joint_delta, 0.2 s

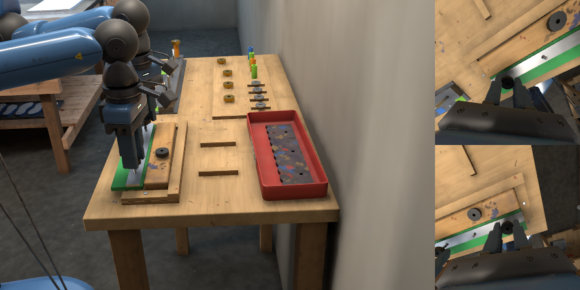R joints -32 26 71 0 -97 -157, 513 53 65, 0 0 -100, 16 -99 0, 26. L joints 1 2 103 0 -105 158, 448 221 64, 0 0 -100, -37 -93 0, 27. Torso joints 797. Base. Camera 927 -584 492, -31 82 -48, 94 33 -4

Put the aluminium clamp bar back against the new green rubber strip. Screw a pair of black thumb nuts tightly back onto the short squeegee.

R500502488500510500474 L500499491500510500474 B500500500
